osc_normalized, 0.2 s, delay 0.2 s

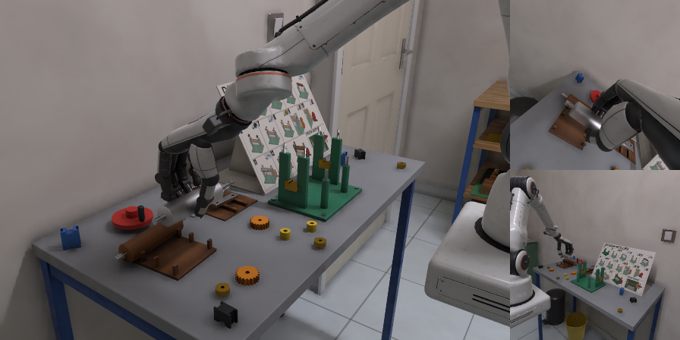R 593 334 117, 6 1 -100, 100 7 6, 33, tips 22 39 176, 30 94 178, 5 94 177, -17 93 172, -39 93 155. Base. Camera 51 882 496, 54 -76 -38, -81 -58 1

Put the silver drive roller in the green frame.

[-0.021, -0.253, 0.119, -0.018, 0.047, -0.024, 0.73, 0.000, 0.000, 0.000, 0.000, 0.000, 0.000, 0.000, 0.000, 0.000, 0.000, 0.000, 0.000, 0.000, 0.000, 0.000, 0.000, 0.000, 0.000]
